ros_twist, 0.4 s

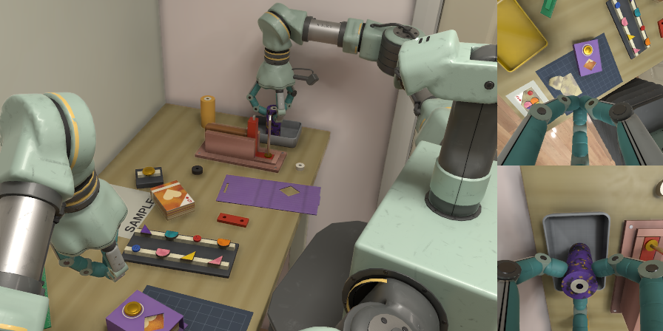R 524 -479 61, 0 0 -100, 30 95 0, 32, tips 0 -25 131, 20 12 133, -20 12 132. L 380 258 236, 7 -25 -97, 26 -93 26, 0, tips 0 7 147, 6 -5 147, -7 -4 147. Base. Camera -25 615 744, 41 -72 -56, -86 -50 2

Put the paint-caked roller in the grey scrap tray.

right_twist: {linear: {x: 0.001, y: -0.001, z: -0.001}, angular: {x: 0.00, y: 0.00, z: 0.00}}
right_gripper: {position: 0.022}
right_thumb: {thumb_x: 0.000, thumb_y: -0.015, thumb_z: 0.007}
right_index: {index_x: 0.023, index_y: 0.010, index_z: 0.015}
right_middle: {middle_x: -0.024, middle_y: 0.011, middle_z: 0.014}
left_twist: {linear: {x: 0.002, y: -0.004, z: -0.002}, angular: {x: 0.00, y: 0.00, z: 0.00}}
left_gripper: {position: 0.000}
left_thumb: {thumb_x: 0.000, thumb_y: 0.000, thumb_z: 0.000}
left_index: {index_x: 0.002, index_y: 0.000, index_z: 0.000}
left_middle: {middle_x: 0.000, middle_y: 0.000, middle_z: 0.000}
cmd_vel: {linear: {x: 0.000, y: 0.000}, angular: {z: 0.000}}
